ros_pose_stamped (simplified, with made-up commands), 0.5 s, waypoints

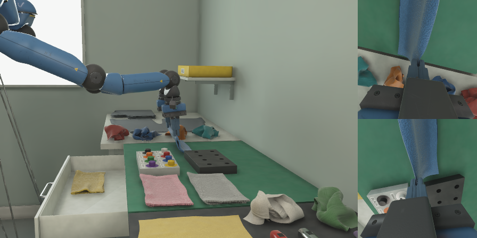R 724 -33 894, 10 0 -99, 99 1 10, 4. L 727 165 894, 11 0 -99, -99 0 -11, 5. Base. Camera 464 -1482 1181, 18 97 -15, 98 -18 1
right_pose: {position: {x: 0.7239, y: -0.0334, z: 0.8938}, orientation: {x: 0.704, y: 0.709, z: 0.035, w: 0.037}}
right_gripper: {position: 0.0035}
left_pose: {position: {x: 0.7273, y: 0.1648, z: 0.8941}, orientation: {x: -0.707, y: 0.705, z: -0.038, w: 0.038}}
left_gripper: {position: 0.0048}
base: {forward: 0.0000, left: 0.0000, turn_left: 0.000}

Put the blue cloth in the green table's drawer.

right_pose: {position: {x: 0.7243, y: -0.0334, z: 0.9406}, orientation: {x: 0.703, y: 0.709, z: 0.035, w: 0.038}}
right_gripper: {position: 0.0000}
left_pose: {position: {x: 0.7267, y: 0.1649, z: 0.9411}, orientation: {x: -0.707, y: 0.705, z: -0.037, w: 0.038}}
left_gripper: {position: 0.0000}
base: {forward: 0.0001, left: 0.0000, turn_left: 0.000}
